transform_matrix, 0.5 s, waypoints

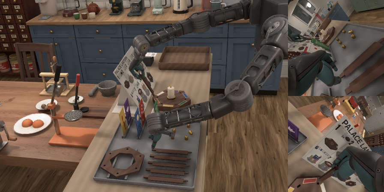R 690 -84 193, -39 -21 -90, 92 -19 -35, 4, tips 15 36 124, 24 54 126, 6 55 126, -10 43 56. L 589 360 49, 26 -2 -96, 10 100 0, 11, tips 15 -29 124, 15 -65 126, 7 -43 74, -10 -40 66. Base. Camera 434 1578 988, 13 -87 -48, -99 -11 -7
right matrix: 0.099 0.916 -0.389 0.690 0.959 -0.193 -0.209 -0.084 -0.266 -0.352 -0.897 0.193; gripper: 0.004; thumb: 0.015 0.036 0.124; index: 0.024 0.054 0.126; middle: 0.006 0.055 0.126; ring: -0.010 0.043 0.056
left matrix: -0.960 0.099 0.263 0.589 0.096 0.995 -0.024 0.360 -0.264 0.002 -0.965 0.049; gripper: 0.011; thumb: 0.015 -0.029 0.124; index: 0.015 -0.065 0.126; middle: 0.007 -0.043 0.074; ring: -0.010 -0.040 0.066
base: 0.000 0.000 0.000

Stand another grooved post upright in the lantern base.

right matrix: 0.106 0.904 -0.414 0.685 0.956 -0.207 -0.207 -0.087 -0.273 -0.374 -0.886 0.180; gripper: 0.000; thumb: 0.018 0.047 0.121; index: 0.022 0.046 0.123; middle: 0.006 0.051 0.124
left matrix: -0.959 0.108 0.261 0.589 0.105 0.994 -0.028 0.360 -0.262 0.001 -0.965 0.022; thumb: 0.015 -0.028 0.125; ring: -0.010 -0.040 0.065
